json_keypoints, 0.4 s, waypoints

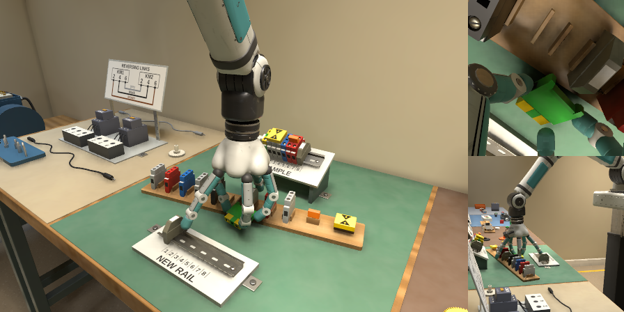R 629 -138 883, -7 1 -100, -50 -87 3, 49, tips 0 -32 146, 101 -33 138, 20 28 147, -18 25 146, -102 -33 138. Camera 144 -244 1220, 89 21 -41, 23 -97 -1
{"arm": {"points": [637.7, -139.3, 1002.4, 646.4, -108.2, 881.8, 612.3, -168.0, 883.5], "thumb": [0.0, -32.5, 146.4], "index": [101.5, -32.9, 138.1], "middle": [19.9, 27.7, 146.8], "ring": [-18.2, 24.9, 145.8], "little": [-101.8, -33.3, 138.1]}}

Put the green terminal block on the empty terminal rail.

{"arm": {"points": [633.7, -144.7, 1032.0, 636.2, -118.8, 911.8, 615.5, -168.8, 912.8], "thumb": [0.0, -29.8, 145.6], "index": [102.2, -33.0, 137.9], "middle": [18.0, 23.8, 145.7], "ring": [-18.2, 24.7, 145.8], "little": [-101.7, -33.3, 138.2]}}
